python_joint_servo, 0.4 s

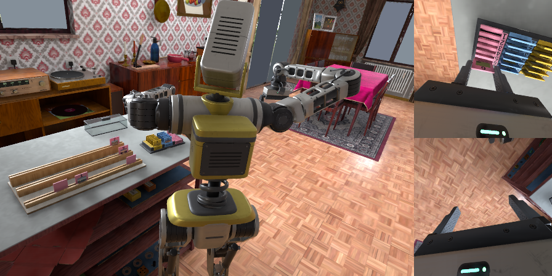R joints -12 115 19 116 -65 85 -149, 350 -356 270, 0 0 -100, 0 100 0, 110. L joints 75 13 -75 50 74 -83 66, 595 98 80, 6 -10 -99, -51 85 -12, 47. Torso joints 417. Base. Camera -728 207 684, 87 -21 -44, -19 -98 10
right.servo_j([-0.201, 2.001, 0.338, 2.018, -1.142, 1.490, -2.594])
right.gripper.move(0.110)
left.servo_j([1.304, 0.224, -1.303, 0.870, 1.289, -1.447, 1.149])
left.gripper.move(0.047)
torso.move(0.417)
base.move(0.000, 0.000, 0.000)

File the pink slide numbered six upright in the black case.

left.servo_j([1.297, 0.222, -1.304, 0.865, 1.286, -1.439, 1.146])
left.gripper.move(0.043)
